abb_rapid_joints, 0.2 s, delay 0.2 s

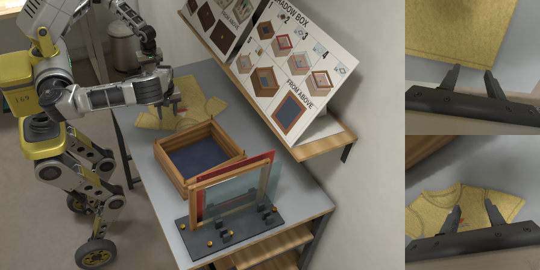R joints 106 25 -123 100 -79 62 -20, 431 -99 868, 0 0 -100, -100 2 0, 51. L joints 107 39 -125 103 -82 64 -34, 439 190 869, 0 0 -100, -100 2 0, 52. Torso joints 388. Base. Camera 161 -1236 1945, 24 65 -72, 94 -35 0
T_ROB_R: MoveAbsJ [105.9,24.6,-123.0,100.4,-79.4,62.3,-19.7], vmax, fine, tool0;
T_ROB_R: g_MoveTo 51.0;
T_ROB_L: MoveAbsJ [107.0,39.4,-125.1,102.9,-81.5,64.1,-33.9], vmax, fine, tool0;
T_ROB_L: g_MoveTo 51.5;
Set_torso [388.5];
Set_base [0.0,0.0,0.0];

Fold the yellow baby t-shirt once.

T_ROB_R: MoveAbsJ [102.8,23.6,-124.4,99.2,-81.9,59.8,-18.8], vmax, fine, tool0;
T_ROB_L: MoveAbsJ [102.8,39.1,-124.7,101.7,-84.8,62.2,-33.2], vmax, fine, tool0;
